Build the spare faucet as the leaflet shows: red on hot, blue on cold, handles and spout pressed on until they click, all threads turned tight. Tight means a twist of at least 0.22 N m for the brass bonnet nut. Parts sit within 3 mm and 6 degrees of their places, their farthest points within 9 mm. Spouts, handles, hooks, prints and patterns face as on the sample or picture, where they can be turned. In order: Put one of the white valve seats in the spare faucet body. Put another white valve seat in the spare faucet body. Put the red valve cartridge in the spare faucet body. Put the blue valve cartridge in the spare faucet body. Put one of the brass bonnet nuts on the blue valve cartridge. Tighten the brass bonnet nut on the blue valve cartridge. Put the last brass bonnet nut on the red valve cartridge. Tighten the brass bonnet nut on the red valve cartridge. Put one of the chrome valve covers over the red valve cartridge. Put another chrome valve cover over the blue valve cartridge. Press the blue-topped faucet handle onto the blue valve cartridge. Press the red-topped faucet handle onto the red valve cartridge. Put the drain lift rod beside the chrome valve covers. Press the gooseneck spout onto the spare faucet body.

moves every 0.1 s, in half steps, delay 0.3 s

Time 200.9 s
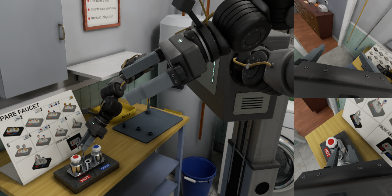C521 R432659501443575466449500586030e484594589 L490537363413548491488496599110e598515332

hold
hold
R509486507500500500511
R521472517
R540464544500502500500
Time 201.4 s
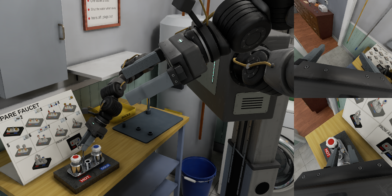C521 R432658501443575466449500586030e484594589 L490537363413548491488496599110e598514332

R557466569500506500500
R563480593500510500500
R560496603498512500500
R557508608498514500500
R557510610500514502500
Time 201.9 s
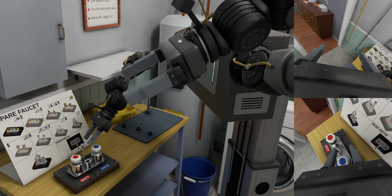C521 R441652511442575468451500587041e490589602 L490538362413548491488496599110e598515332

R557508610500514502500
R557508610500514502500
R557508610498516502500
R557508608498518502500
R555508610500522502500
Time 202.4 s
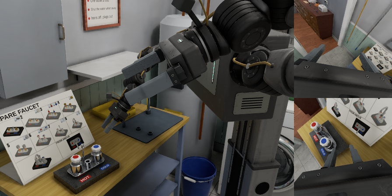C521 R454653535439575474460500592041e506585619 L490537363413548491488496599110e598515332

R556510612500526502500
R555510610500528502500
R557510610500530502500
R558510612501532504500
R556510614501534504500
